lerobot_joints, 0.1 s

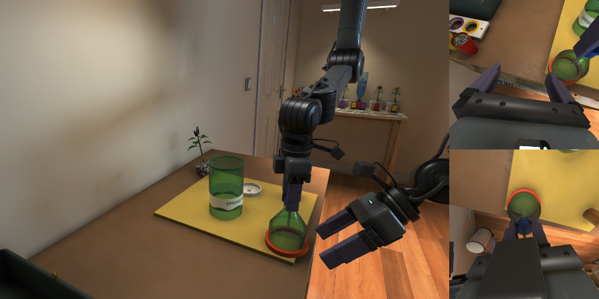R joints -2 -2 -71 78 12 -80 44, 162 119 131, 0 0 -100, 26 -97 0, 31. L joints -45 28 -49 90 56 -1 -160, 91 244 125, 73 12 -67, -1 -98 -18, 94. Torso joints 771. Base. Camera 176 670 443, 25 -91 -33, -96 -27 2
{"right_j1.pos": -1.8, "right_j2.pos": -1.9, "right_j3.pos": -71.3, "right_j4.pos": 78.5, "right_j5.pos": 12.2, "right_j6.pos": -79.7, "right_j7.pos": 44.3, "right_grip.pos": 33, "left_j1.pos": -44.5, "left_j2.pos": 28.1, "left_j3.pos": -48.8, "left_j4.pos": 90.1, "left_j5.pos": 55.6, "left_j6.pos": -1.4, "left_j7.pos": -159.9, "left_grip.pos": 100, "t1.pos": 770.9, "forward.pos": 0.0, "left.pos": 0.0, "turn_left.pos": 0.0}

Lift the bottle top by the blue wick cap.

{"right_j1.pos": -2.3, "right_j2.pos": -2.4, "right_j3.pos": -71.1, "right_j4.pos": 78.1, "right_j5.pos": 15.4, "right_j6.pos": -79.5, "right_j7.pos": 47.5, "right_grip.pos": 0, "left_j1.pos": -44.4, "left_j2.pos": 28.0, "left_j3.pos": -48.8, "left_j4.pos": 89.7, "left_j5.pos": 55.6, "left_j6.pos": -0.8, "left_j7.pos": -159.6, "left_grip.pos": 100, "t1.pos": 771.1, "forward.pos": 0.0, "left.pos": -0.1, "turn_left.pos": 0.0}
